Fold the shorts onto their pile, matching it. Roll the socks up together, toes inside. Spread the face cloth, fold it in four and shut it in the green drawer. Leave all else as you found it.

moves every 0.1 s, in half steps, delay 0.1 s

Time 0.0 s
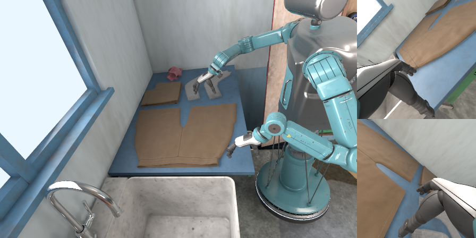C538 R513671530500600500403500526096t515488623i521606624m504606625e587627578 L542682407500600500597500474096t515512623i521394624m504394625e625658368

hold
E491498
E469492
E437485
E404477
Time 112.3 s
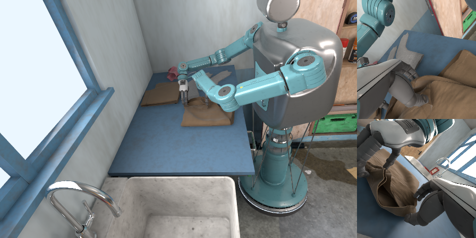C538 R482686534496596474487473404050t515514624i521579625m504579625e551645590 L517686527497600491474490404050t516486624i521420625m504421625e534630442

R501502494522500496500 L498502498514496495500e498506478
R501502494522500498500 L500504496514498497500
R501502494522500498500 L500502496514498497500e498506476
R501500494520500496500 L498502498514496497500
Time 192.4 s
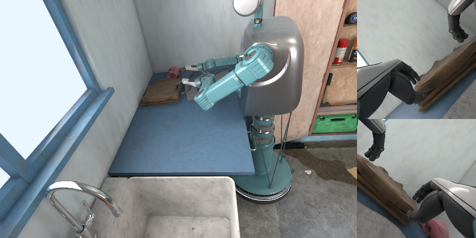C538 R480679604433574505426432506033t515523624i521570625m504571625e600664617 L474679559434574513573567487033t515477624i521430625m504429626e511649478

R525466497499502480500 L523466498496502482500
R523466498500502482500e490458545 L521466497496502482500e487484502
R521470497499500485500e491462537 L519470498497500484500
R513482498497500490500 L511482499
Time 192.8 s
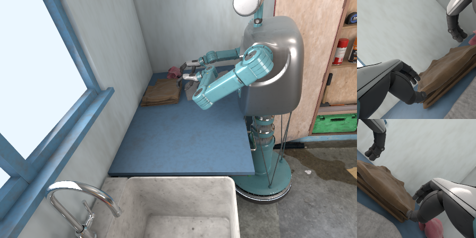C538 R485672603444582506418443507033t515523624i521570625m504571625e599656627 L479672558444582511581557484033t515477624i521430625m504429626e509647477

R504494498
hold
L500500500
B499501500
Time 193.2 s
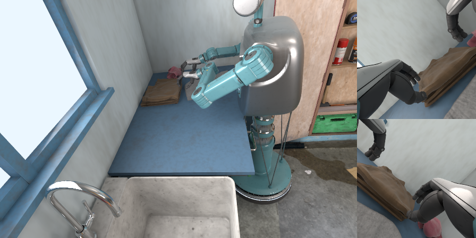C538 R487670603447585505415447508033t515523624i521570625m504571625e599653629 L481670558448585510583553484033t515477624i521430625m504429626e508646478

B495509502
R500498500 B487521506
B479533510
B476538511
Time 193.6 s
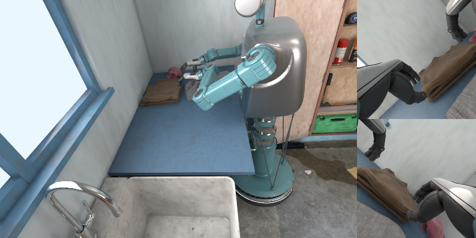C538 R487670595447585504415447507033t515523624i521570625m504571625e599653625 L482670550448585509583553485033t515477624i521430625m504429626e510646472

B478536510
B483527508
B492513504
B494507503
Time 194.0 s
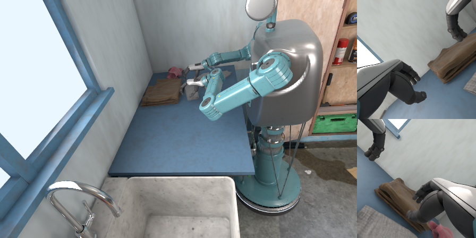C538 R490670575447585503415447504033t515523624i521570625m504571625e601653607 L486670530447585508584553487033t515477624i521430625m504429626e516646452

B487514505
B477526509
B471534513
B469536514
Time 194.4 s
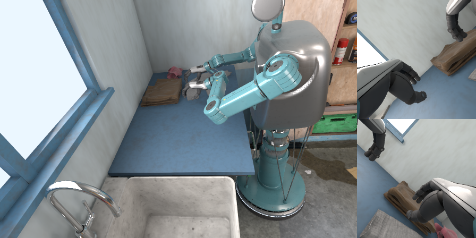C538 R493670564447585501415447503033t515523624i521570625m504571625e603653599 L490670518447585507584553489033t515477624i521430625m504429626e521646443

B473531511
B483520507
B494508503
hold
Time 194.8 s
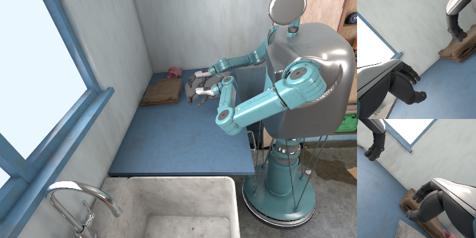C538 R499669546447585500415447500033t515523624i521570625m504571625e607653584 L497670500447584506584554492033t515477624i521430625m504429626e531646424

hold
hold
hold
hold
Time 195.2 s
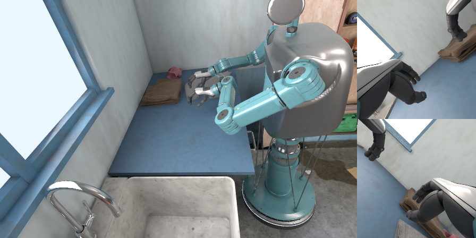C538 R498670547447585500415447500033t515523624i521570625m504571625e607653584 L496670502447585505584553491033t515477624i521430625m504429626e530646424

hold
hold
hold
E492508
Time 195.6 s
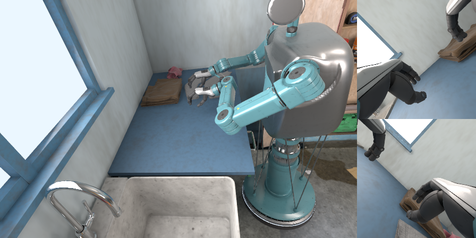C538 R498670547447585500415447500033t515523624i521570625m504571625e607653584 L496670502447585505584553491033t515477624i521430625m504429626e531646424

E475525
E460540
E460540
hold
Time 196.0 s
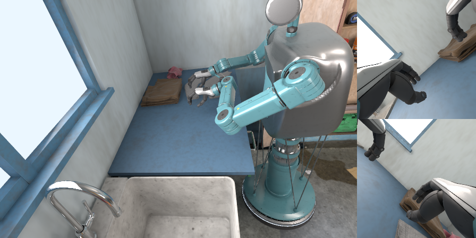C538 R498670547447585500415447500033t515523624i521570625m504571625e607653583 L496670502447585505584553491033t515477624i521430625m504429626e531646424

hold
hold
hold
hold
hold
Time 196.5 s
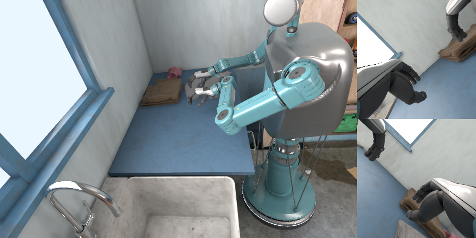C538 R498670547447585500415447500033t515523624i521570625m504571625e607653583 L496670502447585505584553491033t515477624i521430625m504429626e531646424

hold
R499500505501492497500t500498500i500502500m500502500 L508500514499508498500t500502500i500498500m500498500
R498500513503484494500 L516500528497516495500
R498500517503480494500 L520500534496518493500
R497500515503478494500 L521500536496520493500
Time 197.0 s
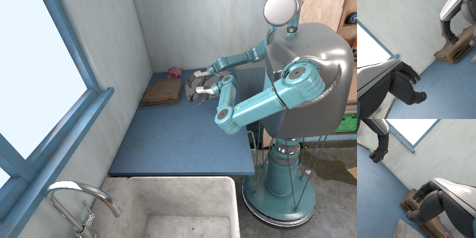C538 R498670548450586497414450493036t515521624i521572625m504572625e606649587 L499670505449586508584551484036t515479624i521428625m504428626e531646425

R497500515505476492500 L521500536496522493500
R497500515504476491500 L522500538496524493500
R497500515504474491500 L523500540496524493500e494488510
R498500517504474491500 L525500539495526491500e493486511
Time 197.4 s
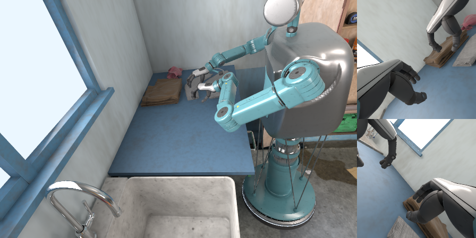C538 R498670551456589491414455476036t515521624i521572625m504573625e605637594 L504670514456589513583546469036t515479624i521428625m504427626e531645427

R497500518504474491500 L525500539495526491500e494488510
R496502516506472490500 L526502540497526490500e497488511
R496502514506470490500 L524502541497528490500
R496502514506470490500 L523502540495528491500
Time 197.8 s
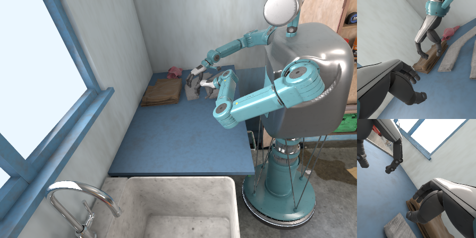C538 R497671555464593487418463457036t515521624i521572625m504573625e600626598 L510671523464592517578540451036t515479624i521428625m504427626e530642430

R496502509503470489500 L524502537495528491500
R497502506503470489500 L524502537495530491500
R497504506506468490500 L524504537495530491500
R497504506506468490500 L523504535494528490500
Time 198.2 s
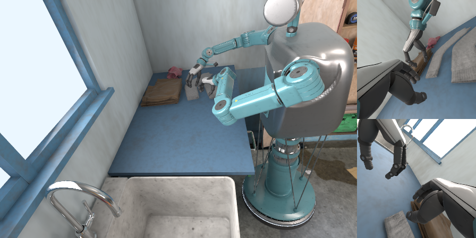C538 R497671557475595483427470439036t515521624i521572625m504573625e595626597 L515671531474594520568533434036t515479624i521428625m504427626e529640433

R496504505506470490500 L522504533494528490500
R497504502506470490500 L522504533495530491500
R496504500508470490500 L522504529495528491500e496478516
R497506499510470494500 L521506527493524492500e498478520
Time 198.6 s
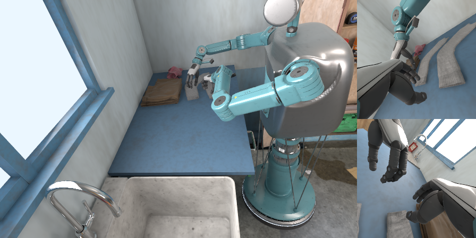C538 R496672558486598483441478422036t515521624i521572625m504573625e586628593 L521672538485597520554525419036t515479624i521428625m504427626e529637436

R497510499510472494500 L521510527492524495500e501480525
R497514499511472496500 L521514527491522496500e505484527
R496516498511474496500 L519514524491522496500
R498518497511474496500 L518516522491522496500
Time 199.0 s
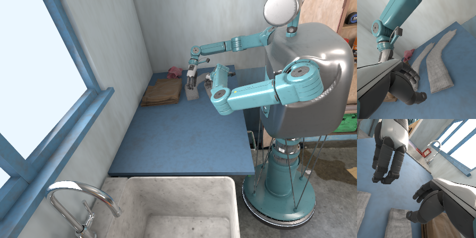C538 R496675558493599488459487410036t515521624i521572625m504573625e578628589 L525675544492598516540518410036t515479624i521428625m504427626e529632441

R498518497511474496500 L517518520491520496500
R498518497511476496500 L516518519492518498500
R497518495510478497500 L515520517494518497500
R499518494510478497500 L514518515494518497500
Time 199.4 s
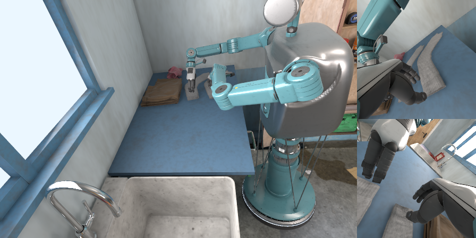C538 R496679558498600496476495403036t515521624i521572625m504573625e570628584 L529679548496599510526511404036t515479624i521428625m504427626e531630447

R499518494510480497500 L513518513494516497500
R500516496508484498500 L509516511494514497500
R498510497503490498500 L507510508
R500502500502496499500
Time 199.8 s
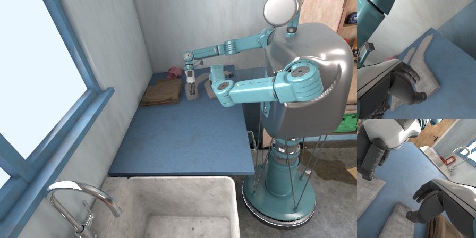C538 R496682557500600501490501401036t515521624i521572625m504573625e565628580 L531682551499600506515506401036t515479624i521428625m504427626e534629452

L500500500500500500500
R500500500
hold
R498500501500502500500t500503500i500497500m500497500
R496494500498508501500t500509500i500491500m500492500
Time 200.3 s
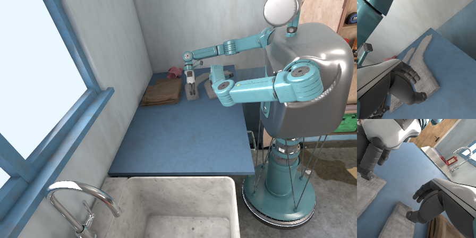C538 R496682557500600502490502400036t515521624i521572625m504573625e564628579 L532682551500600506515506401036t515479624i521428625m504427626e535629452

R491486501497516502500t500512500i500488500m500488500
R488482503497520502500t501509498i500494498m500497499e510490513
R486482504495522503500t501500500i500498500m500499500
R486482504495522503500t500502500i500498500m500497500
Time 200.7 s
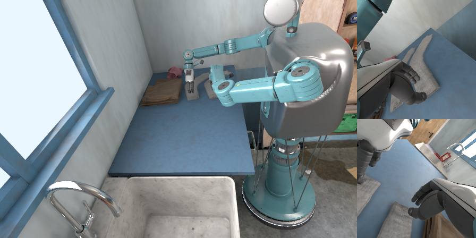C538 R493679557499600500479499402016t515532624i521562625m504564625e565627581 L532682551499600506515506401036t515479624i521428625m504427626e535629452

R485484502495524503500t501509498i500492499m500495499
R483484503495524503500t500499500i500499500m500499500
R483484503495526503500t500501500i500499500m500499500
R480484502493528504500t501511496i499493497m500495498
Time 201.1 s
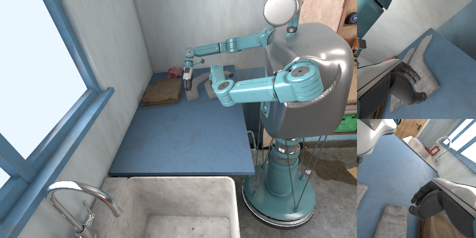C538 R490676558496600496462495408011t516534623i521559625m504562625e568627583 L532682551500600506515506401036t515479624i521428625m504427626e535629452

R480486502493528504500t499498501i500501500m500499500
R480488505495528503500t500503499i500497499m500499499
R479488503495528503500t501510497i500493498m500497499
R479490503493528504500t500499501i500502501m500501501
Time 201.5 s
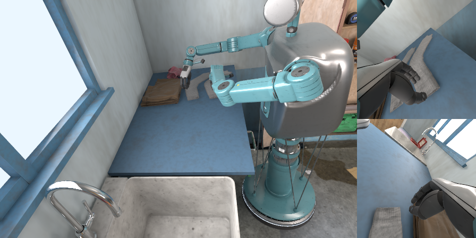C538 R485673558493600493443490418007t516537623i521557624m504560624e570627585 L532682551500600506515506401036t515479624i521428625m504427626e535629452

R477492504493530504500t501507498i500498499m500498500
R477494504493532504500t499491503i500507502m500503502
R476498503494530506500t499493502
R475500501494530506500m500502501e506496506
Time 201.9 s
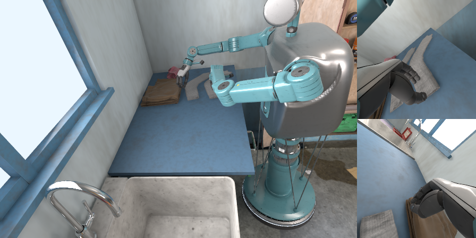C538 R480671559488599490427484434004t516539623i521557624m504559625e572627586 L532682551500600506515506401036t515479624i521428625m504427626e535629452

R473502502496532505500
R469502502499532505500
R466506501499530505500
R463506501497530506500
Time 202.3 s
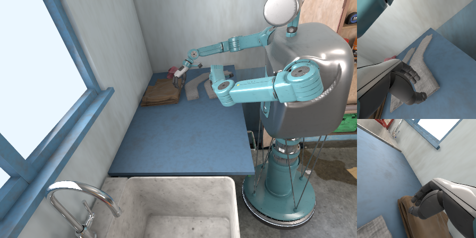C538 R474672559482598491414480453012t515533624i521560625m504560625e573627587 L532682551499600506515506401036t515479624i521428625m504427626e535629452

R466508501497532506500
R469508499499530505500
R476510498499530505500
R484510500499528505500
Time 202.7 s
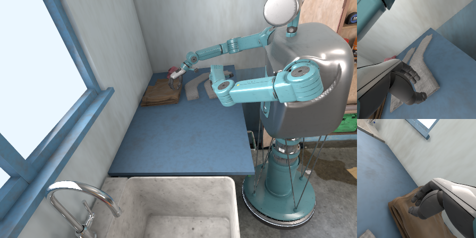C538 R466673559476597494407476474012t515533624i521560625m504560625e570628585 L532682551499600506515506401036t515479624i521428625m504427626e535629452

R490512499499524505500
R494512501498514504500
R498516501
R498518501
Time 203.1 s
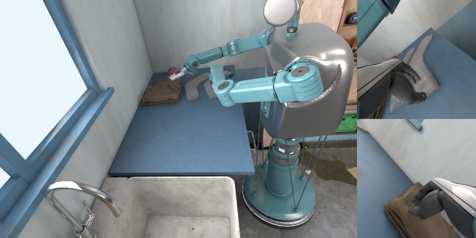C538 R464676559473596496405473487012t515533624i521560625m504560625e570630583 L532682551500600506515506401036t515479624i521428625m504427626e535629452

R500522500
R500524500
R500524500
R500522500
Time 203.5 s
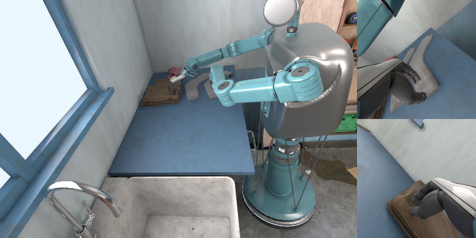C538 R464681559473596496405473487012t515533624i521560625m504560625e570632582 L532682551499600506515506401036t515479624i521428625m504427626e535629452

R500520500
hold
R500506500
hold
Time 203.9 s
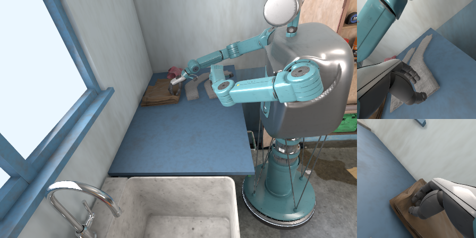C538 R464684559473596496405473487012t515534624i521560625m504560625e570634581 L532682551500600506515506401036t515479624i521428625m504427626e535629452

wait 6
Rt501499500
hold
R501488502
R501472502
R499462503
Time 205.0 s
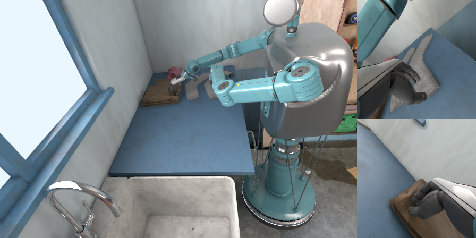C538 R464683559473596496405473487012t516533624i521560625m504560625e570634581 L532682551500600506515506401036t515479624i521428625m504427626e535629452

R500462504
R501470509501502502500t499500500
R502484515501504502500
R506494534501506502500
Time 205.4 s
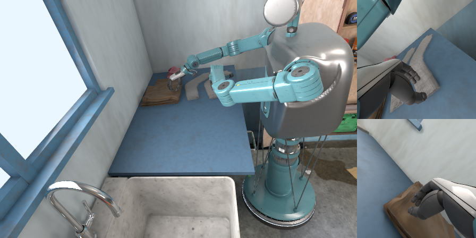C538 R464676561472596496405472488013t516533624i521560625m504560625e570631583 L532682551500600506515506401036t515479624i521428625m504427626e535629452

R509500555499508503500
R513502578500510504500e525486523
R518500598500510504500
R519498607500510504500
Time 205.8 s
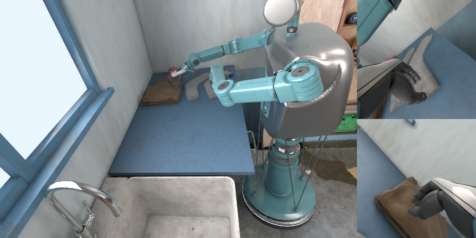C538 R466675572470595498405470493013t515533624i521560625m504560625e574629587 L532682551500600506515506401036t515479624i521428625m504427626e535629452

R518500605499510503500
R515502593499510503500
R513500574500510504500
R510502548500508504500
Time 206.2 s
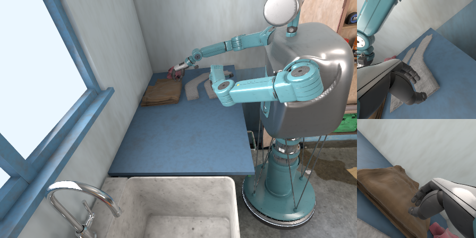C538 R470675594468595500405468500013t515533624i521560625m504560625e579627590 L532682551500600506515506401036t515479624i521428625m504427626e535629452

R504504526
R501512509500502500500
R499520503
R499524503
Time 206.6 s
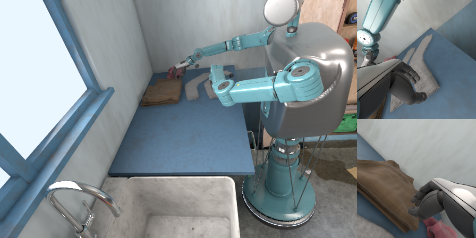C538 R471676601466594501406466504013t515533624i521560625m504560625e580627591 L532682551500600506515506401036t515479624i521428625m504427626e535629452

R500526504
R501526502
R500526500
R500518500
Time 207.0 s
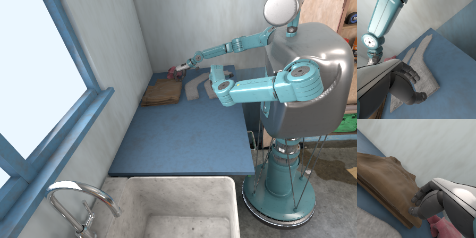C538 R471681601466594502406466504013t515533624i521560625m504560625e579630589 L532682551499600506515506401036t515479624i521428625m504427626e535629452

hold
Rt500501500
hold
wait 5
R500486500500496500500t500496501i500503500m500503500
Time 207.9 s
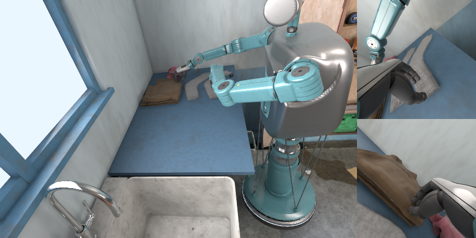C538 R471684601466594502406466504011t515534624i521560625m504560625e579631589 L532682551500600506515506401036t515479624i521428625m504427626e535629452

R502472499499492498500t500489500i500509500m500509500
R503464498501492497500t500486500i500512500m500512500
R505462497501492497500t500490500m500509500
R504466495501490497500t500496500
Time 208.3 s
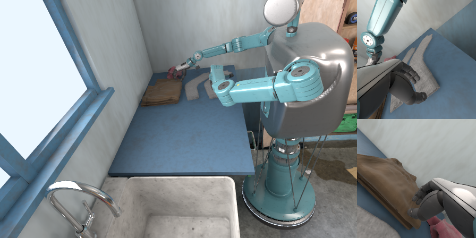C538 R471679601467594500406467500027t515526625i521567625m504568625e579629590 L532682551500600506515506401036t515479624i521428625m504427626e535629452

R504472495501488497500
R505482492501484497500
R507490491501482497500
R509498488501478495500
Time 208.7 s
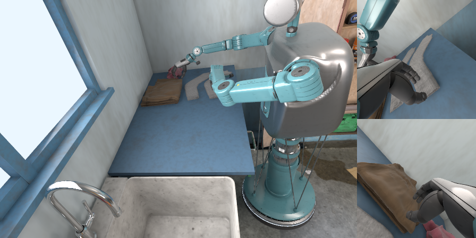C538 R473673600469595498405469491036t515521625i521573625m504572625e580627591 L532682551500600506515506401036t515479624i521428625m504427626e535629452

R511500484503474494500
R513500479504472495500
R515500475504472495500
R519502470504472495500
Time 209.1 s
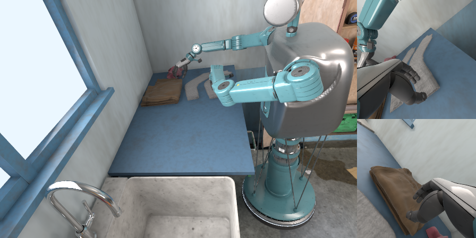C538 R475672596473596495408473473036t515521624i521573625m504572625e578627590 L532682551500600506515506401036t515479624i521428625m504427626e535629452

R519500466503470494500
R523500463505470492500e497492502
R522500459506470494500e499492503
R524500458504470495500e499496503
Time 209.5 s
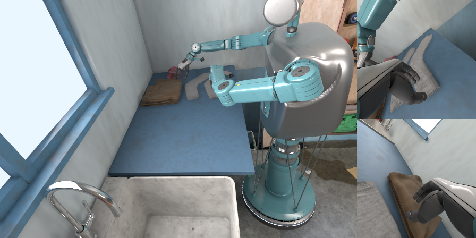C538 R480672589479597493415478453036t515521625i521573625m504572625e578626590 L532682551500600506515506401036t515479624i521428625m504427626e535629452

R523502456503470494500
R523502456503470494500
R522500455503470494500
R523502456503470494500
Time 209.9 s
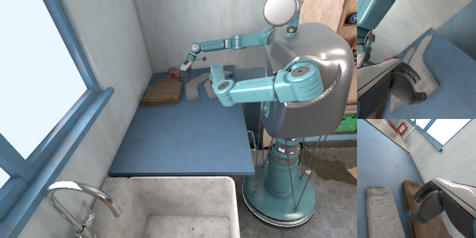C538 R485673580484598492427483434036t515521625i521573625m504572625e578626590 L532682551500600506515506401036t515479624i521428625m504427626e535629452

R521502457503468494500
R521502460506470494500
R517500462506470494500
R516502465503470494500
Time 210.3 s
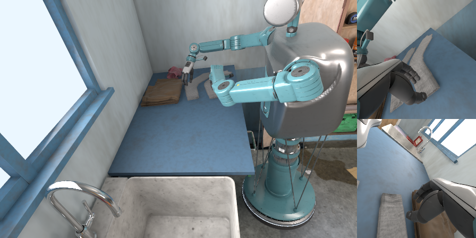C538 R490673571490599492443488419036t515521625i521573625m504572625e576626589 L532682551500600506515506401036t515479624i521428625m504427626e535629452

R514502469503472494500
R510502473504474495500
R507502477504474495500
R507506480504474495500
